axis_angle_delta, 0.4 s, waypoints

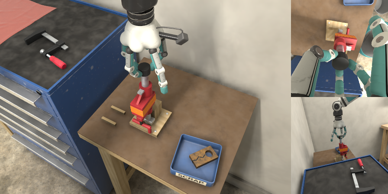R 647 -12 1047, 0 0 -100, -88 47 0, 26, tips 0 -19 146, 89 -29 145, 14 18 146, -12 17 146, -89 -29 145. Base. Camera 338 -395 1504, 40 51 -76, 74 -67 -5

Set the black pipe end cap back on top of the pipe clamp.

position: -0.1 -0.2 -0.1; rotation: 0.00 -0.01 -1.00 44.4; gripper: 1.1; thumb: 0.0 2.5 -1.6; index: 0.1 0.0 0.0; middle: -1.6 -2.0 -1.6; ring: 1.6 -2.0 -1.6; little: 0.0 0.0 0.0
base: 0.0 0.0 0.0
